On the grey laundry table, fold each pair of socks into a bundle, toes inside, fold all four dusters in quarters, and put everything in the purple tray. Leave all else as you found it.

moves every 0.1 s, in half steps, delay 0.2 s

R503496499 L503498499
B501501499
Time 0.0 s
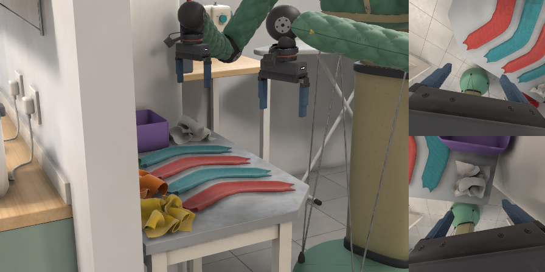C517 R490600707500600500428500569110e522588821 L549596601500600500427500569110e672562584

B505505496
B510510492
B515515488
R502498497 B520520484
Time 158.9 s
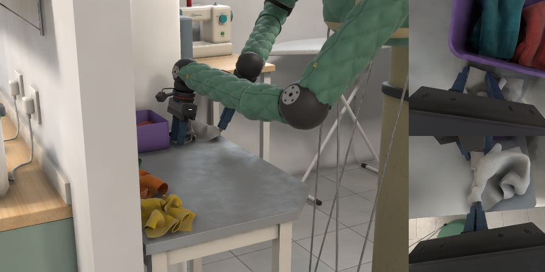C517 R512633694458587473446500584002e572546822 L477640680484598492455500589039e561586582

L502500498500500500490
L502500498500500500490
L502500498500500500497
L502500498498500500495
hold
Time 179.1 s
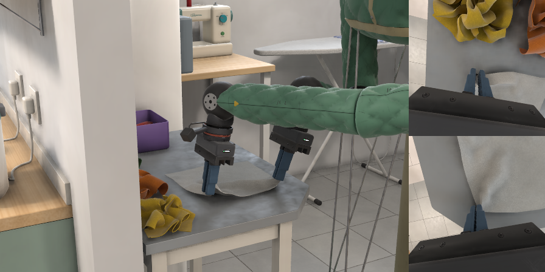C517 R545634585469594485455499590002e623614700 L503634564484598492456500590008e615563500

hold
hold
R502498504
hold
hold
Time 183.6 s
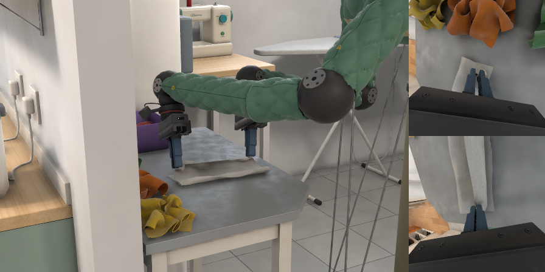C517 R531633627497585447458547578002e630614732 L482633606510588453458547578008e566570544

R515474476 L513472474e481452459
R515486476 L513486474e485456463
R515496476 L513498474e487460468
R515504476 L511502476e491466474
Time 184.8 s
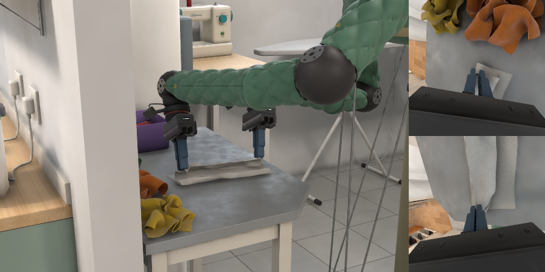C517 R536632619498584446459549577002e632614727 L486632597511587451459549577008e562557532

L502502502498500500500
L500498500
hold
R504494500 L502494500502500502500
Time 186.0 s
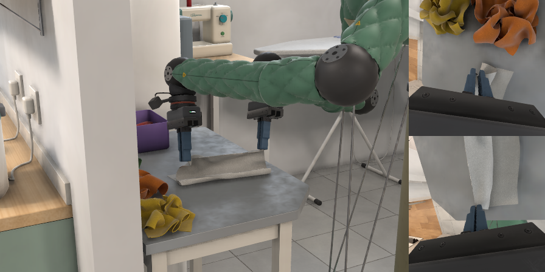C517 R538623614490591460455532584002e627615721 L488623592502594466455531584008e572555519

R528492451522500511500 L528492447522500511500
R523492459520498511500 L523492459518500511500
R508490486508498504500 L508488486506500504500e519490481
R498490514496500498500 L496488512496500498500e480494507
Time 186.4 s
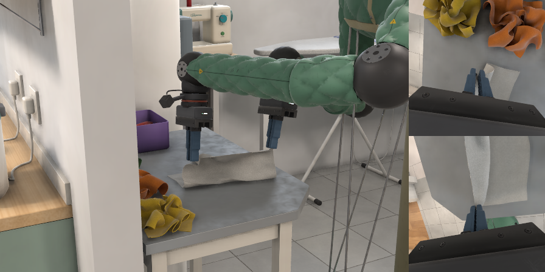C517 R543620604482595475453515587002e623615711 L494620582495598481453514587008e586553506

R487488532490500494500 L485486532490500496500
R485490538488500494500 L485492538488500494500
R487500534486500492500 L485498534486500494500
R489510530484500491500 L487506530484500493500
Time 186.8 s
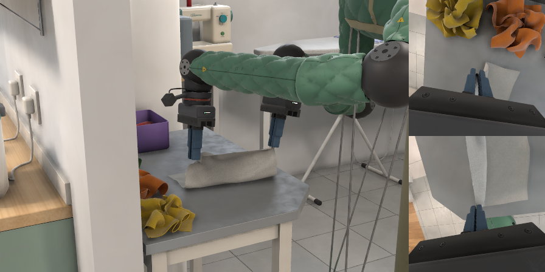C517 R543618604482595475453514587002e622616711 L493619582494598481453514587008e586552505

R489518528484500491500 L489518526484500491500
R489526528484500491500 L489526528484500491500
R489530528482500491500 L487528528482500491500
R489530530482500491500 L487528530482500491500
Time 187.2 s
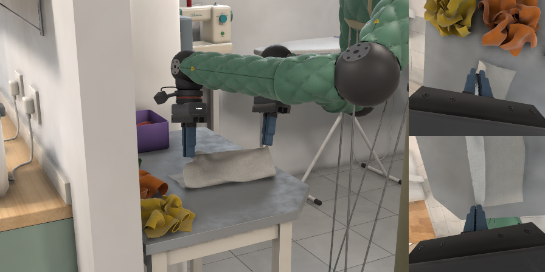C517 R540620610488593465454526585002e626615717 L490621588500596471454526585008e576554514

R489530532486500492500 L487528532484500493500
R487530532488500494500 L487530532486500494500e460508551
R487530532488500494500 L487528530488500496500
R489530532488500494500 L487526530490500496500
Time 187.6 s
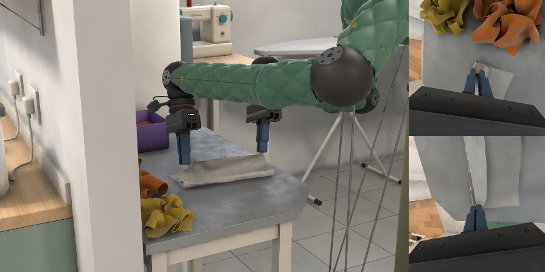C517 R537627616494589454456538581002e629615723 L487627594506591460456539581008e568557525

R491524526488500494500 L489524526490500496500
R493518520490500496500 L491518520490502496500
R496508512494500498500 L498508512494502498500
R500502506 L500500504
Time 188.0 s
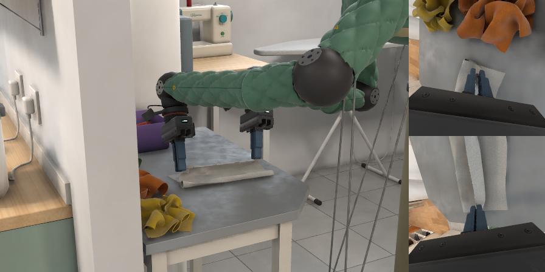C517 R534634622498585447458547578002e631614729 L484634600510588453458547578008e561559534

L502498500500500500500
hold
R504498500500500500510 L502496502500500500504
R502498502500500500508 L500496502
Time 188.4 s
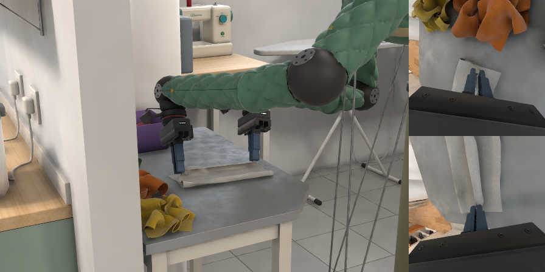C517 R533635624498583445459550576002e632614731 L484635602511586450459549577008e560559537

L500498502
R500498502500500500497 L500498502498500500497
L502498502498500500497
L502498500500500500505
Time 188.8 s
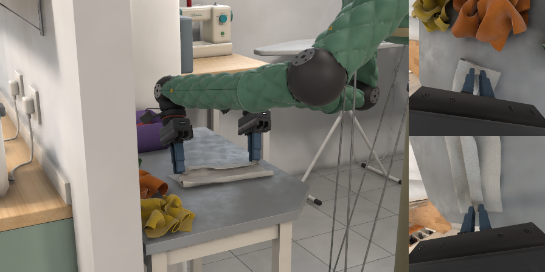C517 R534635624498583445459550576010e632614731 L484635602511586450459549577012e559559537

L502498500500500500508
hold
R502498500500500500510 L502496502500500500510
R502498502 L502498502500500500508
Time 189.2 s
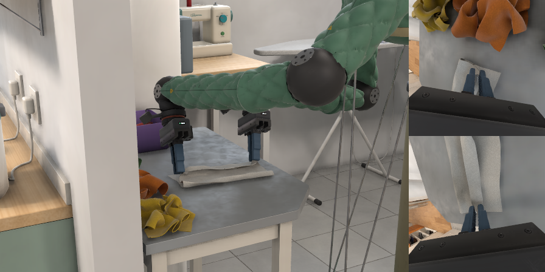C517 R533636624498584445459550576008e632614731 L484636602511586450459550576010e559559538

R500498504500500500511 L500498504
R498498510 L498498510
R493496518 L493496518
R489496528 L489496526
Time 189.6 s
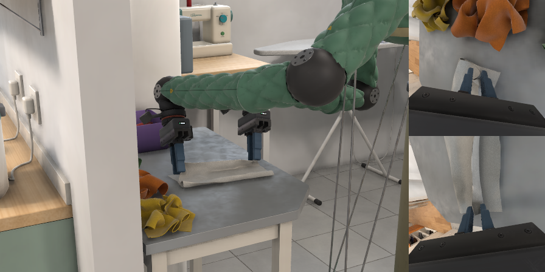C517 R533636624499584445459550576019e632614731 L484636602511586450459550576018e559560538

R485496535 L485494535
R485494537 L485494537e477498537
R485492535500500500505 L485492535502500502505e477496533
R485484533508500504500 L485482535510500506500
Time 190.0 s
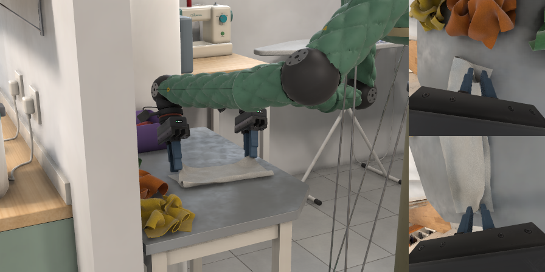C517 R531635629499584445459550576019e630614734 L481635607511586450459550576018e556560543

R485474531516500509508 L487472532518500509509
R487460530520500513500 L487458528520500511500
R487452530522500513503 L487452528520500513503
R489454524522500511500 L489454524522500513500
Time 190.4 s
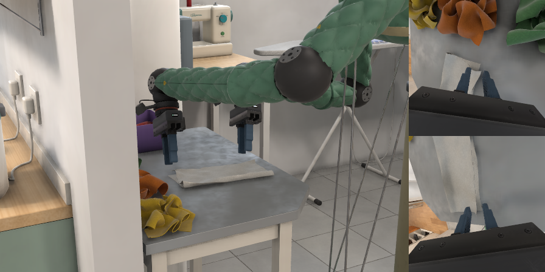C517 R527632636496586449457544579027e627614739 L477632615508589455457544579027e554560546

R493464518520500511500e464504493 L493464520520500511500
R496478510514500506500e476502491 L498478510512500506500
Re486502494
hold
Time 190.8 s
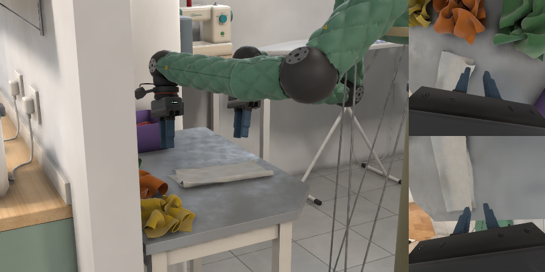C517 R525624642488592463454528584030e621614741 L475624620501595469454528584030e556559542

hold
hold
hold
hold
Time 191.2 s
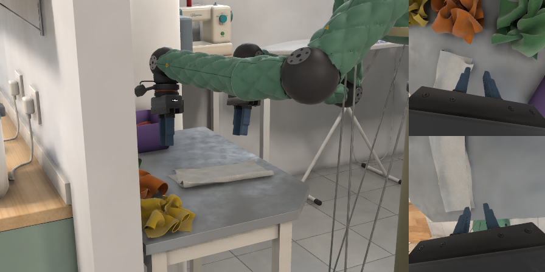C517 R524623642488593465454526585030e620614740 L474623620500596471454526585030e557559541

R504498498 L502498498
hold
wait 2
R498496512502500502500 L506496494504516498500
R493494524506500504503 L510498490506530498503e505484472
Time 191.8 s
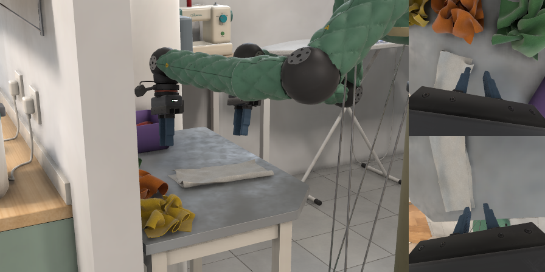C517 R525623642488593465454526585030e620614740 L474623620500596471454526585030e557559541

R491494534508502504500 L513498484508536498500
R489492540508502504500 L513498482508536498500
R486492546508502504500 L513498480508536496500
R484492549508502504500 L513498480508536496500
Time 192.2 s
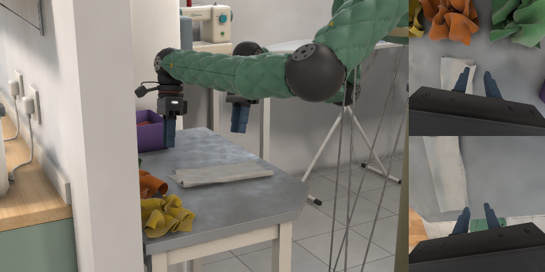C517 R523622647485594469454521586033e619613743 L476623617495597476474522594033e559557536

R484492553508500504500 L515498480508538498500
R484490553508500504500 L515498478508538498500
R484490553510502504503 L517498481508536498503e513480466
R484492553510502504500 L515500478506536496500
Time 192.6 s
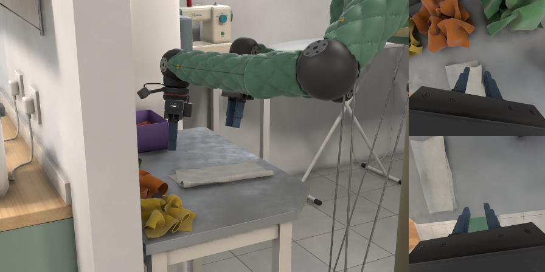C517 R519621658482595475454515588033e617612750 L479623613491598483501517599033e563554527

R484492551508502504500 L515500480506536496500
R486492548508502504500 L513500484508536496500
R486492544508500504500 L511502484506536496500
R489492538508500504500 L511504484502536496500
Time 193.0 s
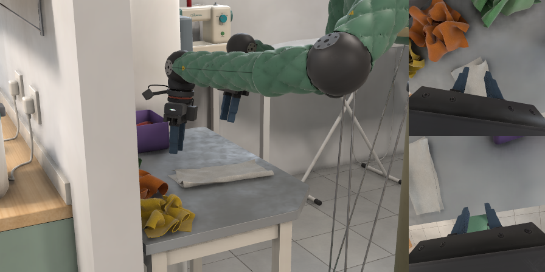C517 R515619669479596481455508589036e616610758 L482624609490599490528512595036e566550520

R491494530508502504500 L511508484502536496500
R493496522508502504503 L513514484502534494500
R498496512 L510516486502534494500
L510518486500536494500e496488494
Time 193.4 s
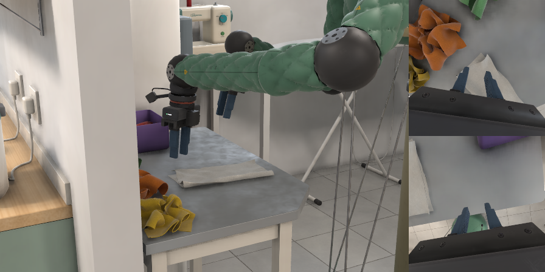C517 R513618676476596486455502590036e614608764 L483625606491599495550509586036e569547515

L510518486500536494500e494486496
L508516486502534494500
L508516488502534494500
L508516492502536496503
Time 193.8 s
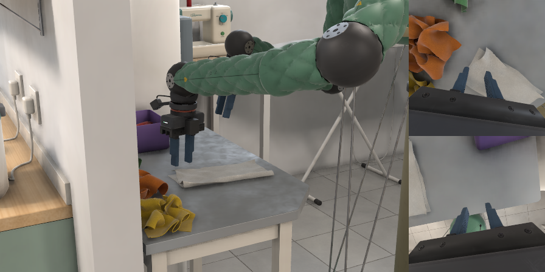C517 R512618678475596488456500590039e614608765 L485630603495600498573505568036e569544513

L508512494500536496500
L506508494500532496500
L502502496500520496500
hold
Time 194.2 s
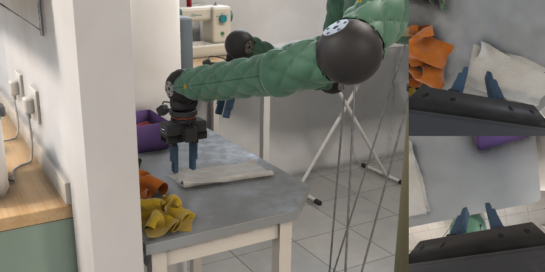C517 R512618678475596488456500590039e614607765 L487634601499600500589501546039e569543512

hold
hold
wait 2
L502506502500498500500
L502514502
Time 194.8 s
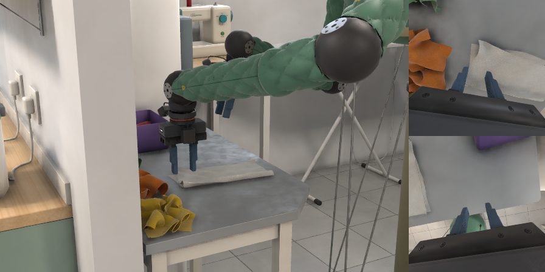C517 R512618678475596488456500590039e614607765 L487634600500600500591500541039e569542512

L500520500500498500500
L500522500500496500500
L502520500
L502512502500496502500
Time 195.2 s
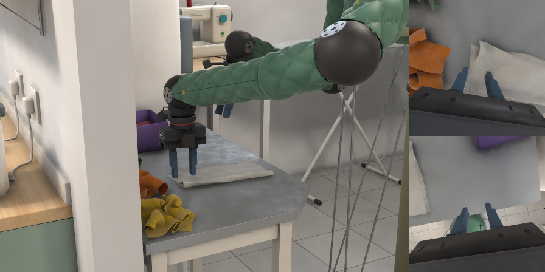C517 R512618678475596488456500590039e614607765 L486638601500600500590500543039e569544513

L502504502
hold
L502500500
L502500500500500500490
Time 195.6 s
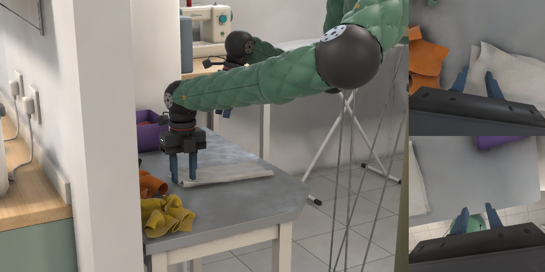C517 R512618678475596488456500590039e614607765 L486640601500600500589500545039e569546514

L502500500500500500490
L502500500500500500490
L502500500500500500503
L500500500500500500495
L502500500500500500490
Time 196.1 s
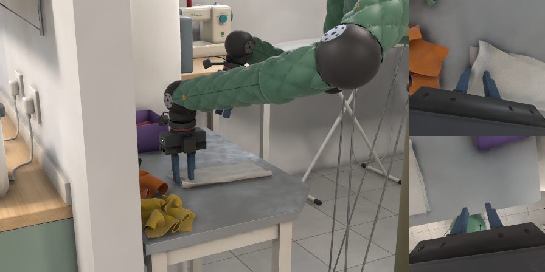C517 R512618678475596488456500590039e614607765 L486640601500600500589500545029e569546514

L502500500500500500490
L502500500500500500504
L502500502500500500496
Le492496504
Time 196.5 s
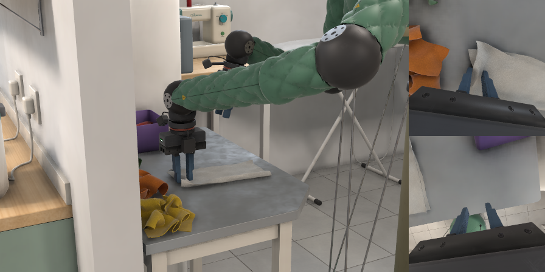C517 R512618678475596488456500590039e614607765 L486640601500600500589500545022e569546514

hold
hold
hold
L502500500500500502492
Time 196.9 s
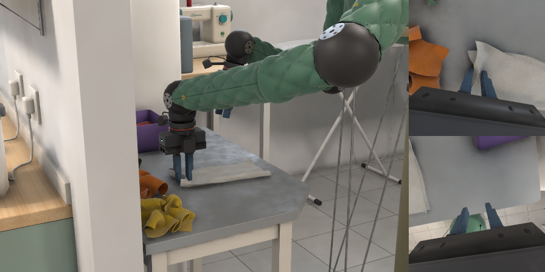C517 R512618678475596488456500590039e614608765 L486640601500600500589500545018e568545514

hold
hold
hold
L502500500500502500497
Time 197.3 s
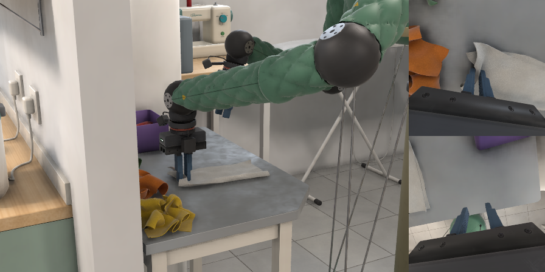C517 R512618678475596488456500590039e614608765 L486640601500600500589500545010e569545514

hold
L502500500500500500500
hold
hold
hold
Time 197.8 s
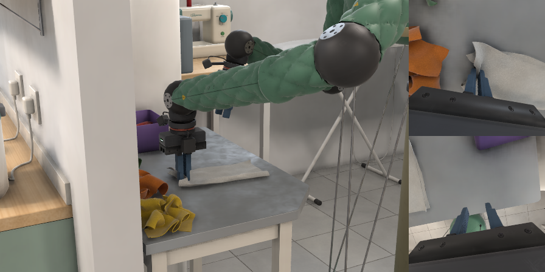C517 R512618678475596488456500590039e614608765 L486640601500600500590500544006e568545514

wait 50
L510490502498500502500
L518480507498500504500
L524472509498500506495
L528468509498500506500
L532466511496500506500
